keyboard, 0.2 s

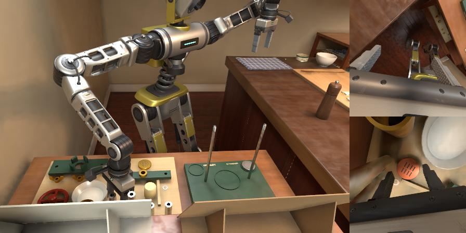R -158 659 510, -11 99 -11, -69 0 72, 62. L 406 292 1079, 0 100 0, -69 0 -72, 110. Base. Camera 703, 3 54 84, 100 -5 0

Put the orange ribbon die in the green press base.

R> f10
